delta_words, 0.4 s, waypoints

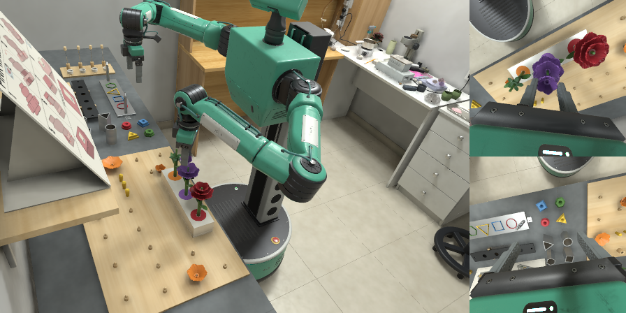R -303 655 1289, 0 100 0, 49 0 -87, 110. L -48 699 856, 0 100 0, -12 0 -99, 38. Base. Camera 922, 9 62 78, 99 -15 0

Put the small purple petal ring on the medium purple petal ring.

R right 0 L right 10 down 8 tipaway 0 close 1 B500499500
